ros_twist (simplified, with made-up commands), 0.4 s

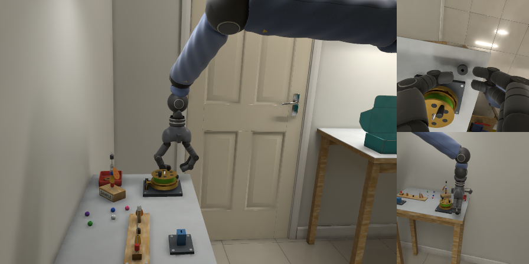R 594 -812 37, 0 1 -100, -99 15 0, 36, tips 0 -30 159, 15 28 160, -15 28 160. Base. Camera 1007 336 505, -39 -89 -25, -92 39 5

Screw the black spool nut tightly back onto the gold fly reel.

twist: {linear: {x: 0.000, y: 0.001, z: -0.014}, angular: {x: 0.00, y: 0.00, z: 0.00}}
gripper: {position: 0.036}
thumb: {thumb_x: 0.000, thumb_y: 0.000, thumb_z: 0.000}
index: {index_x: 0.000, index_y: 0.000, index_z: 0.000}
middle: {middle_x: 0.000, middle_y: 0.000, middle_z: 0.000}
cmd_vel: {linear: {x: 0.000, y: 0.000}, angular: {z: 0.000}}
